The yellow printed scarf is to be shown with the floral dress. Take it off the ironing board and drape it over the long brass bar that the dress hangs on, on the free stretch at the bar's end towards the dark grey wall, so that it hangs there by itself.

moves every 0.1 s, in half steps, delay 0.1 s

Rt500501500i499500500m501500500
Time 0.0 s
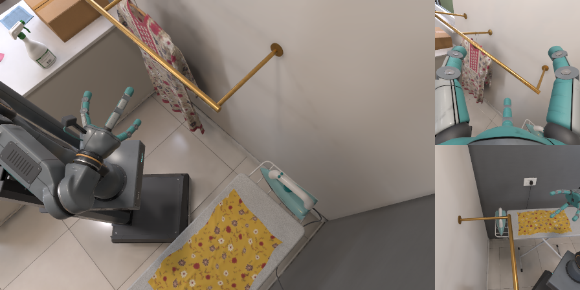C569 R424651336523516596595516475142t500418647i571541647m429541647e348637324

R505506495498504502500t500512500i490494500m510494500
R513516489493508505500
R523532479488516508500t500510499i491495499m509495499
R534546469481524510500t500507499i491495499m509495499
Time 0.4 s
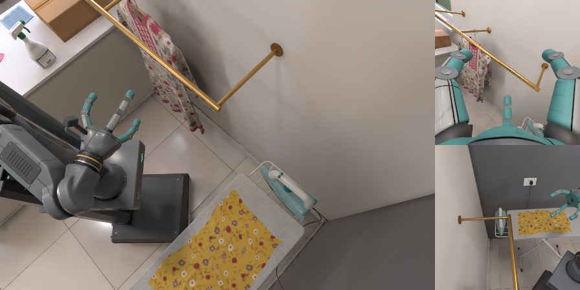C569 R425653335525518595594517472125t500429647i561535647m439535647e348637324

R544558461477530511500t500506500i490495500m510495500
R549566456474534515500t500505500i490494500m510494500
R551570454474538515500t500506500i489494500m511494500
R554572453472538516500t500507500i490494500m510494500
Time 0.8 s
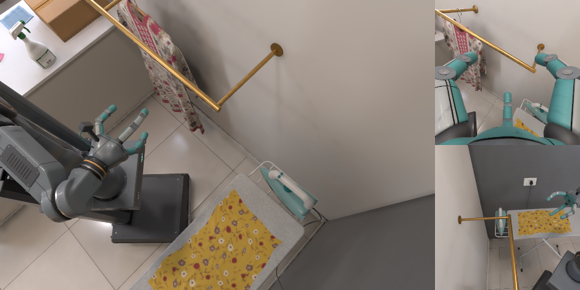C569 R431661330536530588589518457106t500436647i552530647m448530647e349637325

R554574453472540516500t500508500i490494500m510494500
R554574451470540516500t500508500i491494500m509494500
R556578451470540516500t500509500i496497500m504497500
R557578449470538516500t500509500i496498500m504498500
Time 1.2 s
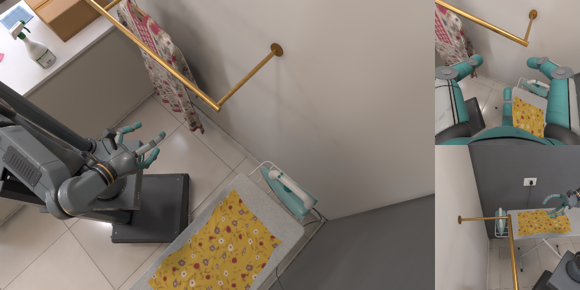C569 R441676320552548571573517434079t500446646i539522647m461522647e348637325

R561582448472538516500t500511500
R563584447472540516500t500504500i492496499m508496499
R566588445472540516500t500515497i478487493m522487493
R568592442470540516500t500506499i493496499m507496499
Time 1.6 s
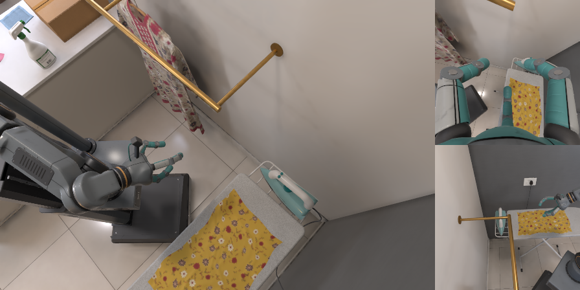C569 R451690311560563550556512418064t500457646i533519646m467519646e349636322

R571596440472538514500t500500501i507504502m493504502
R576600437472536514500
R576602435477534513500t500496501
R578604436479530512500i503502500m497502500
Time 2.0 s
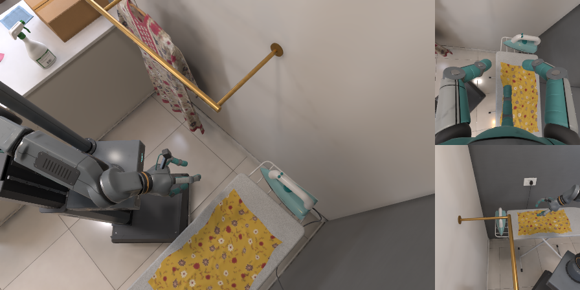C569 R463706300562574526536502407063t500459647i534520647m466520647e356635316

R578606434481526510500
R578606434486522509500
R578606434490520510500
R577606433491520512500
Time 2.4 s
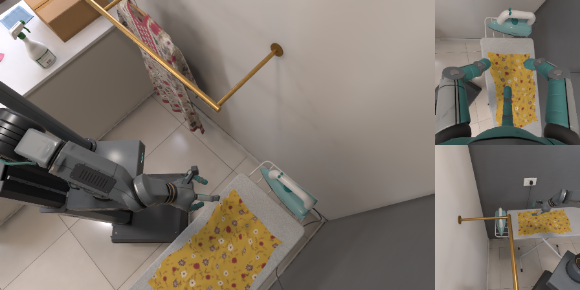C569 R474722290560579511524496403066t500459647i535521647m465521647e372636309

R576608435494522517500
R576610437495522521500
R573610441498524526500
R568608444499526533500
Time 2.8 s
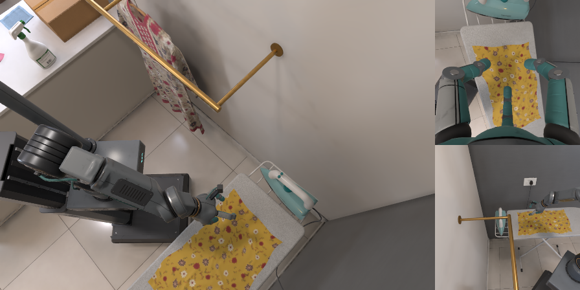C569 R488742277552586501511494401066t500459647i535521647m465521647e394641301

R560602450502526537500
R553596455503528540500
R548594458505526542500
R544598461505526542500
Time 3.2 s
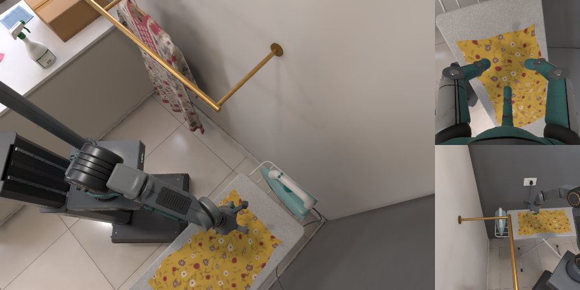C569 R498759269532595496497497400066t500459647i535521647m465521647e415653294

R538602466507522541500
R533604471508518539500
R526594477508512530500
R518578486505506524500
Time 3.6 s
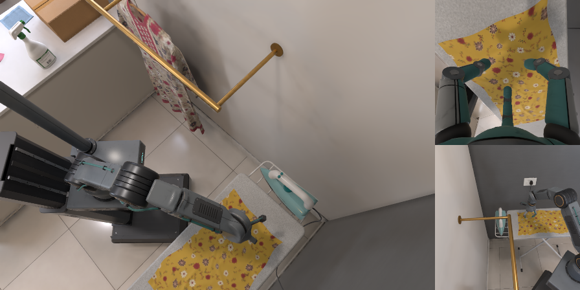C569 R504776264508600498485499401066t500459647i535521647m465521647e433670288

R510552492503504513500
R503526497
hold
R498500500500500500500
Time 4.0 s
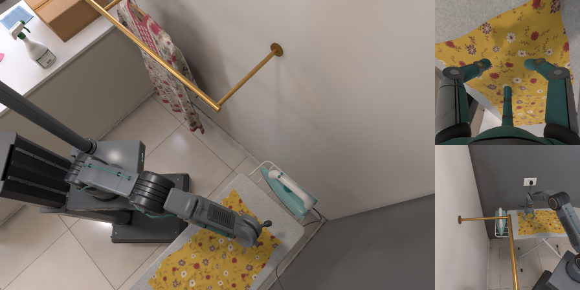C569 R506785262500600500483500401066t500459647i535521647m465521647e441682285

hold
hold
R500514502
R500530502500498500500
R500546502
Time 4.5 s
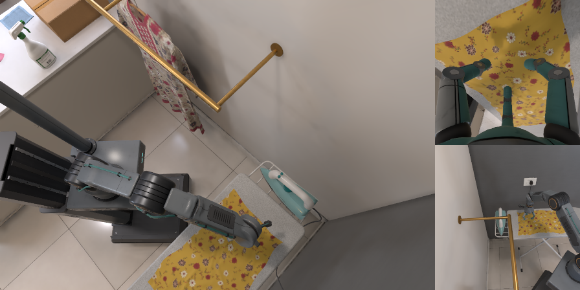C569 R506786262500600500483500401066t500459647i535521647m465521647e442683285

R500550502
R500546502
R500536502
R500522502
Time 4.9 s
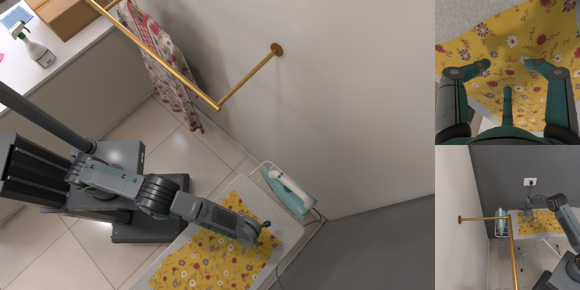C569 R506794262500600500484500401066t500459647i535521647m465521647e444687284

hold
hold
R498498500
hold
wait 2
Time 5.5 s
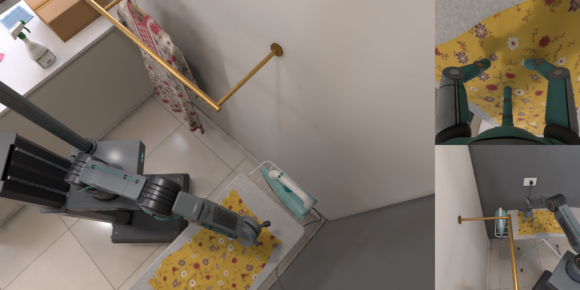C569 R506797263500600500484500401066t500459647i535521647m465521647e445689284

hold
R498496500
hold
hold
R498496500
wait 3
R498500502
R498506502
R498510502
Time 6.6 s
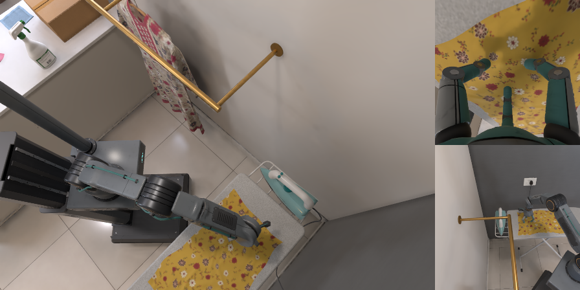C569 R506796262500600500484500401066t500459647i535521647m465521647e445689284

R498512500
R498512500
R498510500
R498508500
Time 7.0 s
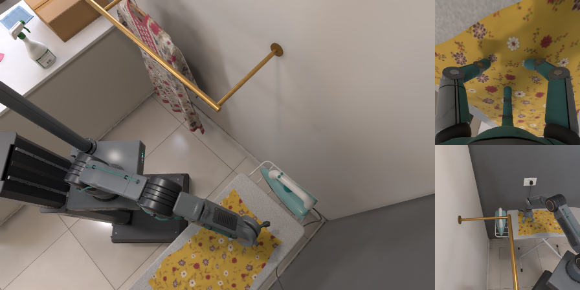C569 R506799262500600500484500401066t500459647i535521647m465521647e445690284

R498508500
R500508500
R498508502
R498498500
hold
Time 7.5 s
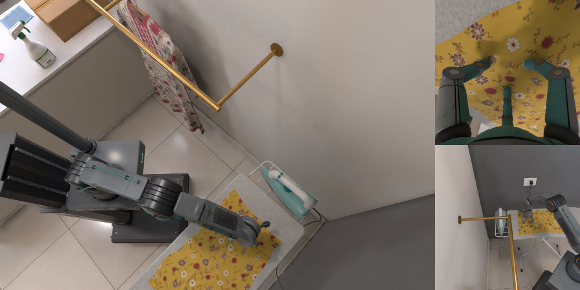C569 R506800262500600500484500401066t500459647i535521646m464521646e446691283

Ri501500500
hold
hold
Ri501500501
R500498502
R500502502
R500504502
Ri501500500
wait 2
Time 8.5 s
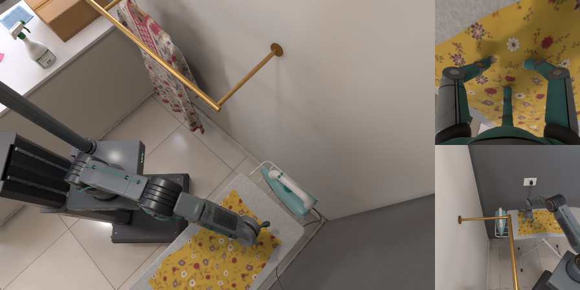C569 R506800262500600500484500401066t500459647i535521646m464521647e446691283

Rt500505500i496497500m504497500
hold
R498504502t500505500
R498506502t500505500i496497500m504498500
Rt500505500i496497500m504498500
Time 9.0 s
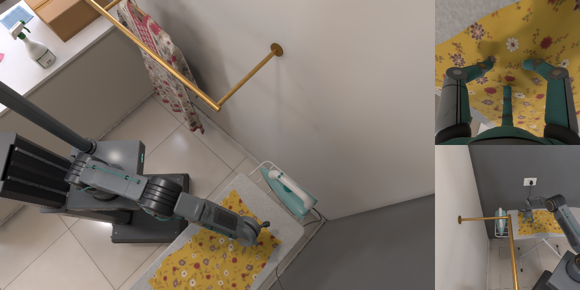C569 R506800262500600500484500401060t500464647i534520647m466519647e446691283

Rt500505500m504498500
Rt500505500i496497500m504498500
Rt500505500i496498500m504497500
Rt500506500i496498500m504497500
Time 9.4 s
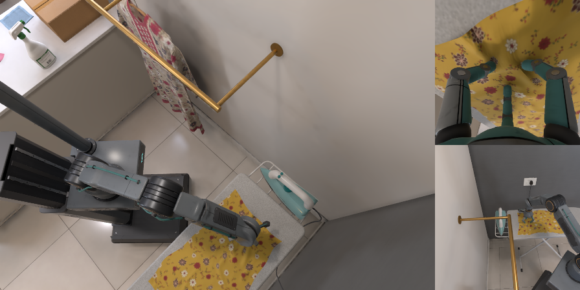C569 R506800262500600500484500401054t500469647i532518647m468519647e446691283

R498504502t500506500i501500500m500499500
Rt500506500i501500500m499500500
R498506500t500506500
Rt500506499
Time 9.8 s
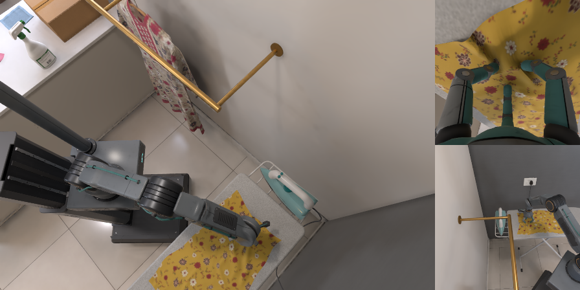C569 R506799263500600500484500401049t500475647i531518646m468519647e446691283

Rt500502499i499499500m501499500
Rt500507497i491495498m509494498
R498504500t500512495i484491495m517490495
Rt500514494i480489493m521489493
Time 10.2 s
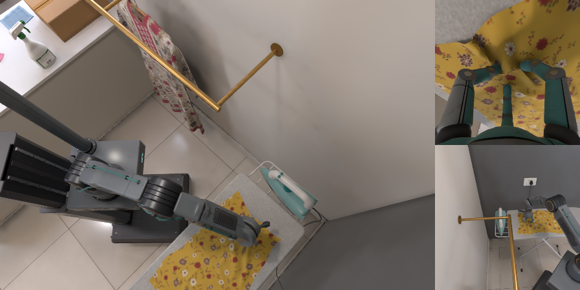C569 R506800262500600500484500401040t500481645i527516646m471516646e446691283

Rt500511496i485491494m516491494
Rt500508497i490494496m510494496
Rt500506499i494497498m506497498
Rt500505499i495497499m505497499
